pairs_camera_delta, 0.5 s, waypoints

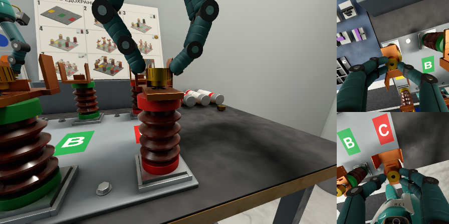R -12 -59 147, -1 95 31, 100 -1 6, 26, tips 0 -22 145, 12 21 147, -12 21 146. L -360 -101 293, 0 96 28, 100 0 -3, 18, tips 0 17 144, 12 -18 146, -12 -17 146. Base. Camera 142, 0 -96 -29

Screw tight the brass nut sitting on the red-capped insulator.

R: position x=+0 y=+2 z=+0 rotation rx=+0.0 ry=-3.6 rz=-1.1 grip=-21 thumb thumb_x=+0 thumb_y=+9 thumb_z=-2 index index_x=+0 index_y=-8 index_z=-2 middle middle_x=+0 middle_y=-6 middle_z=-1 | L: position x=-1 y=+0 z=+0 rotation rx=+0.0 ry=+65.1 rz=+19.6 grip=-16 thumb thumb_x=+0 thumb_y=-2 thumb_z=+0 index index_x=+0 index_y=+4 index_z=-1 middle middle_x=+0 middle_y=+3 middle_z=-1 | base forward=+0 left=+0 turn_left=+0.0
